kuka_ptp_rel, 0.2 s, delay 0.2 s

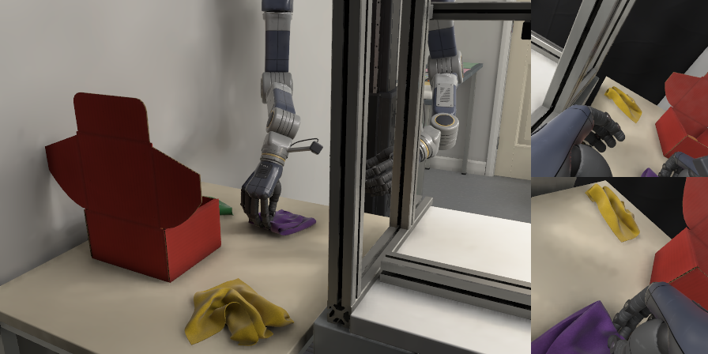R joints -18 8 -15 72 -22 -51 43, 468 -32 22, -1 0 -100, 100 0 -1, 0, tips 15 40 123, 21 55 125, 4 54 125, -13 50 122, -28 52 109. L joints -6 -31 19 95 102 -38 -30, 374 160 145, 40 -84 -38, -90 -43 0, 50, tips 15 -14 124, 21 -79 125, 4 -79 125, -13 -80 122, -28 -81 110. Torso joints 742. Base. Camera 1452 559 549, -81 -49 -34, -51 86 -3

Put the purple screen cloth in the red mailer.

R: PTP_REL {A1 0.01, A2 -1.06, A3 -0.05, A4 2.49, A5 -0.67, A6 -0.71, A7 -0.12}
L: PTP_REL {A1 0.03, A2 -0.05, A3 -0.02, A4 0.03, A5 0.05, A6 -0.01, A7 -0.05}
L: GRIP(50.1)
